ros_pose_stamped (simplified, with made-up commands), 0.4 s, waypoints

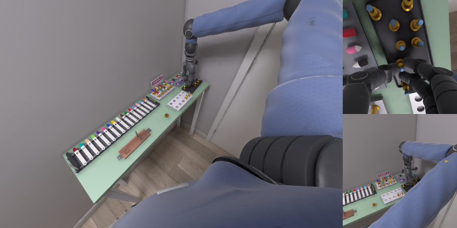R 766 -475 37, -3 -2 -100, -98 -17 3, 2, tips 0 -13 177, 15 15 179, -15 8 177. Base. Camera 126 -39 572, 58 -27 -77, -42 -91 0
pose: {position: {x: 0.7658, y: -0.4746, z: 0.0366}, orientation: {x: 0.766, y: -0.642, z: -0.004, w: 0.016}}
gripper: {position: 0.0024}
thumb: {thumb_x: 0.0000, thumb_y: -0.0131, thumb_z: 0.1767}
index: {index_x: 0.0152, index_y: 0.0152, index_z: 0.1786}
middle: {middle_x: -0.0152, middle_y: 0.0084, middle_z: 0.1774}
base: {forward: 0.0000, left: 0.0000, turn_left: 0.000}

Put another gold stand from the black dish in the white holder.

pose: {position: {x: 0.7601, y: -0.4695, z: 0.0755}, orientation: {x: 0.766, y: -0.642, z: -0.004, w: 0.016}}
gripper: {position: 0.0000}
thumb: {thumb_x: 0.0000, thumb_y: -0.0100, thumb_z: 0.1754}
index: {index_x: 0.0152, index_y: 0.0106, index_z: 0.1776}
middle: {middle_x: -0.0152, middle_y: 0.0080, middle_z: 0.1773}
